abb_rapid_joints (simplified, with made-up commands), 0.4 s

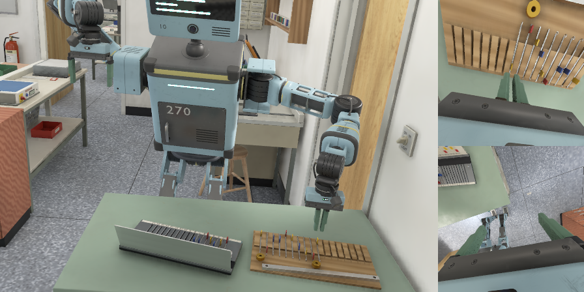R joints 19 134 33 117 137 -86 42, 364 -292 1171, 0 0 -100, 0 -100 0, 110. L joints 107 70 -98 91 -94 73 20, 485 475 813, 1 0 -100, -3 -100 0, 8. Torso joints 409. Base. Camera 1640 227 1477, -93 -7 -35, -10 99 8
T_ROB_R: MoveAbsJ [18.7,133.6,32.7,117.1,137.3,-86.1,41.5], v10, fine, tool0;
T_ROB_R: g_MoveTo 110.0;
T_ROB_L: MoveAbsJ [106.9,70.2,-98.2,91.0,-93.9,72.6,20.2], v10, fine, tool0;
T_ROB_L: g_MoveTo 8.0;
Set_torso [409.2];
Set_base [0.0,0.0,0.0];

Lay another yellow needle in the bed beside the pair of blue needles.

T_ROB_L: MoveAbsJ [106.1,69.8,-98.4,90.4,-94.3,71.7,20.1], v20, fine, tool0;
T_ROB_L: g_MoveTo 9.0;
